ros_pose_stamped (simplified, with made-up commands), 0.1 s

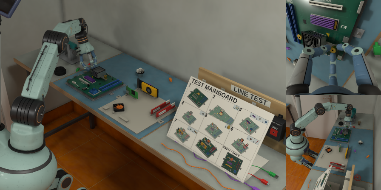R 523 275 47, 0 -37 -93, 33 88 -35, 19, tips 0 -17 145, 17 9 147, -15 7 145. Base. Camera -658 -1385 1148, 58 61 -54, 72 -69 0
pose: {position: {x: 0.5235, y: 0.2749, z: 0.0469}, orientation: {x: 0.164, y: 0.968, z: -0.187, w: 0.032}}
gripper: {position: 0.0187}
thumb: {thumb_x: 0.0000, thumb_y: -0.0166, thumb_z: 0.1451}
index: {index_x: 0.0168, index_y: 0.0089, index_z: 0.1467}
middle: {middle_x: -0.0149, middle_y: 0.0068, middle_z: 0.1447}
base: {forward: 0.0000, left: 0.0000, turn_left: 0.000}

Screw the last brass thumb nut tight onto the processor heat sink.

pose: {position: {x: 0.5235, y: 0.2750, z: 0.0469}, orientation: {x: -0.075, y: 0.979, z: -0.187, w: -0.013}}
gripper: {position: 0.0179}
thumb: {thumb_x: 0.0000, thumb_y: -0.0159, thumb_z: 0.1453}
index: {index_x: 0.0169, index_y: 0.0089, index_z: 0.1466}
middle: {middle_x: -0.0147, middle_y: 0.0067, middle_z: 0.1447}
base: {forward: 0.0001, left: 0.0000, turn_left: 0.000}
